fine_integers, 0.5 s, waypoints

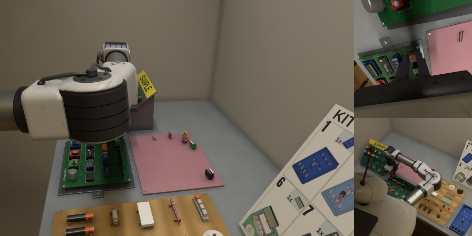R 684 197 891, 0 0 -100, 99 -17 0, 19. Camera 496 -552 1293, 41 81 -41, 91 -42 7
68365,19746,89077,-24008,-20227,-11,1856

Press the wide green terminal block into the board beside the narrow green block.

73145,17577,91835,-24007,-20235,-3,1856
